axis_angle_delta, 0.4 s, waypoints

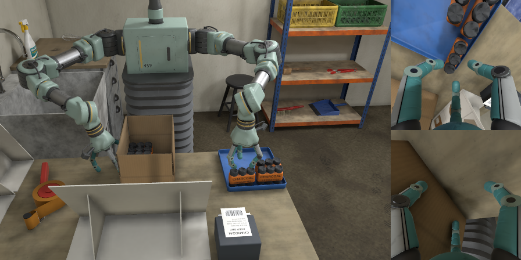R 487 -170 900, 1 31 -95, -88 -45 -16, 119, tips 0 -68 147, 58 34 147, -59 34 147. L 595 297 967, 0 0 -100, 49 87 0, 53, tips 0 34 147, 30 -17 147, -30 -17 147. Base. Camera 1539 57 1695, -85 7 -53, 7 100 0

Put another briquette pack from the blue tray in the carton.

right position: 0.0 0.0 0.0; rotation: -0.54 0.44 0.72 0.1; gripper: 12.0; thumb: 0.0 0.0 -0.1; index: 0.0 0.0 0.0; middle: 0.0 0.0 0.0
left position: 0.2 -0.3 -4.3; rotation: -0.01 0.04 1.00 3.2; thumb: 0.0 0.0 0.0; index: 0.1 0.0 0.0; middle: 0.0 -0.1 0.0
base: 0.0 0.0 0.0
